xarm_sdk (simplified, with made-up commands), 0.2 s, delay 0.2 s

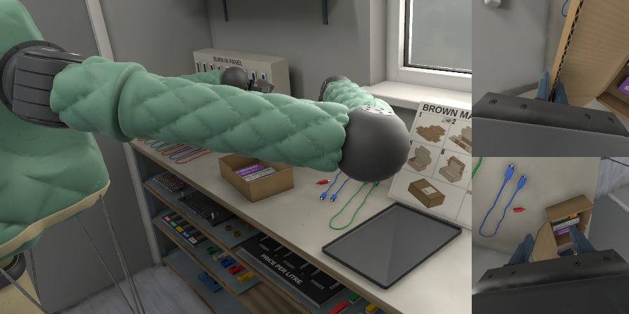R 746 -205 184, -4 52 -85, -96 22 17, 70. L 864 46 219, 72 -16 -68, -66 15 -74, 7. Base. Camera -112 -1029 699, 53 74 -41, 77 -62 -13
right.set_servo_cartesian([746.5, -205.5, 183.8, 168.6, 29.6, -108.4])
right.set_gripper_position(542)
left.set_servo_cartesian([863.7, 45.7, 219.0, -132.7, 0.3, -102.7])
left.set_gripper_position(58)
base.move(0.0, 0.0, 0.0)

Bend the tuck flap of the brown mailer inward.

right.set_servo_cartesian([746.3, -205.4, 184.5, 168.6, 29.6, -108.4])
left.set_servo_cartesian([849.5, 54.9, 226.5, -136.9, -0.5, -102.6])
left.set_gripper_position(306)
